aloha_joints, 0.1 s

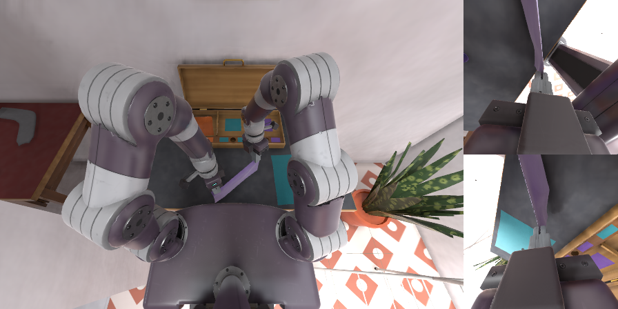R joints -19 31 8 114 -7 40 -105, 361 -103 934, -19 -15 -97, 75 62 -24, 2. L joints -26 5 31 131 32 23 -70, 227 59 934, -19 -14 -97, -89 -40 23, 2. Torso joints 717. Base. Head 0 60. Camera 8 0 1576, 50 0 -87, 0 -100 0
[-0.446, 0.083, 0.540, 2.286, 0.562, 0.398, -1.229, 0.02, -0.334, 0.544, 0.144, 1.983, -0.119, 0.706, -1.825, 0.02, 0.717, 0.000, 0.000, 0.000, -0.001, 1.046]

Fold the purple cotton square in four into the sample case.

[-0.545, 0.104, 0.584, 2.225, 0.715, 0.399, -1.220, 0.05, -0.293, 0.569, 0.154, 1.968, -0.199, 0.700, -1.873, 0.06, 0.717, 0.000, 0.000, 0.000, -0.002, 1.044]
